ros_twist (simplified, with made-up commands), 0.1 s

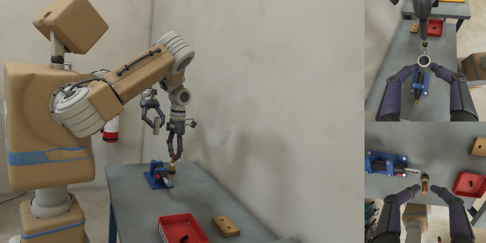R 416 -113 188, 0 0 -100, -13 -99 0, 20, tips 0 -18 146, 0 18 147. L 425 56 267, -4 -71 -71, -100 5 0, 19, tips 0 17 145, 0 -18 145. Base. Camera -128 -883 537, 58 79 -22, 81 -57 10

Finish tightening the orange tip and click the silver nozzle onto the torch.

right_twist: {linear: {x: 0.000, y: 0.000, z: 0.000}, angular: {x: 0.00, y: 0.00, z: 2.03}}
right_gripper: {position: 0.018}
right_thumb: {thumb_x: 0.000, thumb_y: 0.020, thumb_z: 0.002}
right_index: {index_x: 0.000, index_y: -0.027, index_z: 0.006}
left_twist: {linear: {x: 0.000, y: 0.000, z: 0.000}, angular: {x: 0.00, y: 0.00, z: 0.00}}
left_gripper: {position: 0.004}
left_thumb: {thumb_x: 0.000, thumb_y: 0.000, thumb_z: 0.000}
left_index: {index_x: 0.000, index_y: 0.000, index_z: 0.000}
cmd_vel: {linear: {x: 0.000, y: 0.000}, angular: {z: 0.00}}
